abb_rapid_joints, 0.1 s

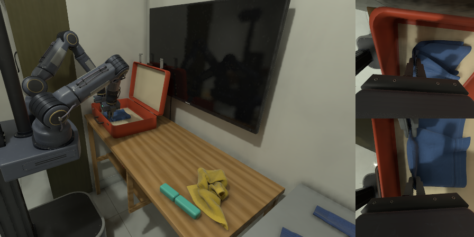R joints -15 68 28 87 -49 36 -19, 444 158 44, 2 34 -94, 100 -6 0, 7. L joints 0 40 -19 104 -4 34 75, 451 283 42, 0 -9 -100, 100 -6 0, 7. Torso joints 494. Base. Camera -46 -1067 581, 62 68 -39, 75 -66 6
T_ROB_R: MoveAbsJ [-15.4,68.4,27.9,87.0,-48.7,36.3,-18.7], vmax, fine, tool0;
T_ROB_R: g_MoveTo 6.9;
T_ROB_L: MoveAbsJ [0.4,40.3,-19.0,103.7,-4.1,33.8,75.2], vmax, fine, tool0;
T_ROB_L: g_MoveTo 7.0;
Set_torso [494.4];
Set_base [0.0,0.0,0.0];

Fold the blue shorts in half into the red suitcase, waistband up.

T_ROB_R: MoveAbsJ [-15.5,68.6,27.7,87.2,-48.9,35.9,-18.4], vmax, fine, tool0;
T_ROB_R: g_MoveTo 35.5;
T_ROB_L: MoveAbsJ [0.6,40.4,-18.9,104.0,-4.1,33.4,75.1], vmax, fine, tool0;
T_ROB_L: g_MoveTo 34.0;
Set_base [-0.1,-0.1,0.0];
